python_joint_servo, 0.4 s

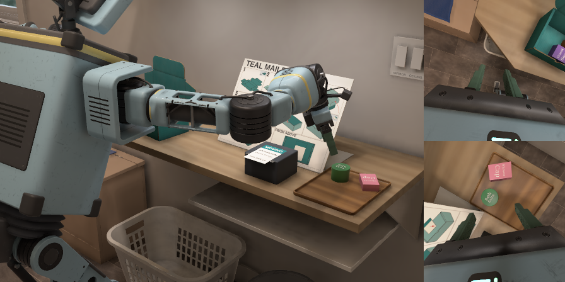R joints 116 85 -85 92 73 -84 62, 470 -632 123, 20 -27 -94, -82 -58 -1, 87. L joints 109 79 -69 141 82 -90 61, 394 319 159, 35 -1 -94, 0 -100 1, 41. Torso joints 406. Base. Camera -896 -1200 738, 75 54 -38, 58 -82 -2
right.servo_j([2.021, 1.491, -1.492, 1.609, 1.270, -1.464, 1.079])
right.gripper.move(0.087)
left.servo_j([1.901, 1.380, -1.198, 2.457, 1.431, -1.566, 1.062])
left.gripper.move(0.041)
torso.move(0.406)
base.move(0.000, 0.000, 0.000)

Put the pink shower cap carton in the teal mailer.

right.servo_j([2.072, 1.339, -1.629, 1.147, 1.317, -1.322, 0.897])
right.gripper.move(0.091)
left.servo_j([1.892, 1.380, -1.192, 2.458, 1.429, -1.566, 1.062])
